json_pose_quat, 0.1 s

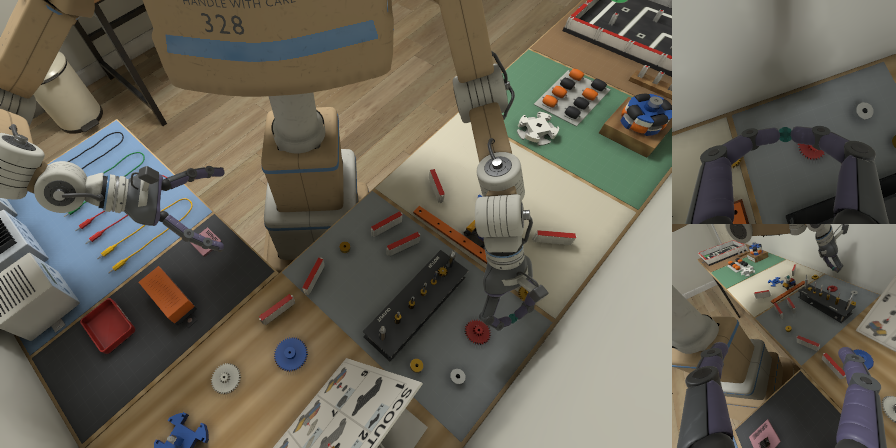R 303 -116 240, -15 82 -55, 98 8 -16, 126, tips 0 -74 146, 0 74 147. L 469 417 70, 44 23 -87, 47 -89 0, 11, tips 0 15 130, 0 -12 130. Base. Camera 728 151 865, -52 -7 -85, 0 100 -8
{"right": {"position": [0.303, -0.116, 0.240], "rotation": [0.393, -0.622, -0.622, -0.268], "gripper": 0.126, "thumb": [0.000, -0.074, 0.146], "index": [0.000, 0.074, 0.147]}, "left": {"position": [0.469, 0.417, 0.070], "rotation": [0.063, -0.938, -0.231, -0.251], "gripper": 0.011, "thumb": [0.000, 0.015, 0.130], "index": [0.000, -0.012, 0.130]}, "base": [0.000, 0.000, 0.000]}

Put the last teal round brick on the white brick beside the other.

{"right": {"position": [0.304, -0.116, 0.240], "rotation": [0.392, -0.623, -0.622, -0.267]}, "left": {"position": [0.428, 0.416, 0.080], "rotation": [0.031, -0.960, -0.110, -0.256], "gripper": 0.000, "thumb": [0.000, 0.008, 0.126], "index": [0.000, -0.001, 0.124]}}
